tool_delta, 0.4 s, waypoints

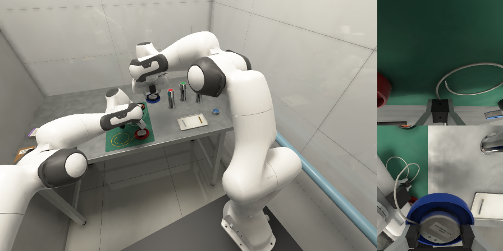R -209 530 842, 0 100 0, 93 0 37, 50. L -305 694 801, 24 93 29, -62 -9 78, 0. Camera 719, 0 67 74, 100 0 0

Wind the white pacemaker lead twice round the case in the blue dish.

R502494516500500577488 L510506489503505498500
